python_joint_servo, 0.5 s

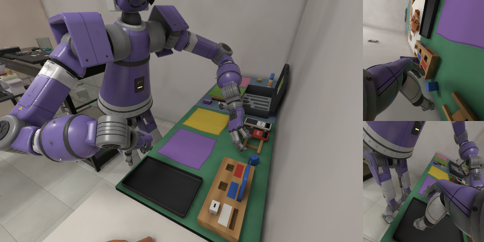R joints 26 55 -18 124 92 -92 -58, 260 -192 917, -17 -4 -99, -25 97 1, 64, tips 15 8 124, 24 86 126, 6 87 125, -10 41 66. L joints 68 61 -81 111 30 -23 -20, 501 170 881, 66 12 -74, -16 99 1, 76, tips 15 -1 125, 23 -92 125, 6 -93 126, -10 -41 66. Torso joints 481. Base. Camera 678 -409 1351, -57 61 -55, 74 67 -2
right.servo_j([0.445, 0.951, -0.320, 2.168, 1.612, -1.603, -1.015])
right.gripper.move(0.064)
right.move_thumb(0.015, 0.008, 0.124)
right.move_index(0.024, 0.086, 0.126)
right.move_middle(0.006, 0.087, 0.125)
right.move_ring(-0.010, 0.041, 0.066)
left.servo_j([1.190, 1.062, -1.406, 1.935, 0.532, -0.402, -0.345])
left.gripper.move(0.076)
left.move_thumb(0.015, -0.001, 0.125)
left.move_index(0.023, -0.092, 0.125)
left.move_middle(0.006, -0.093, 0.126)
left.move_ring(-0.010, -0.041, 0.066)
torso.move(0.481)
base.move(0.000, 0.000, 0.000)

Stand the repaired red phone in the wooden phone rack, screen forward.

right.servo_j([0.445, 0.950, -0.322, 2.167, 1.610, -1.602, -1.015])
left.servo_j([1.617, 1.145, -1.831, 1.735, 1.748, -0.350, -1.219])
left.move_index(0.024, -0.091, 0.125)
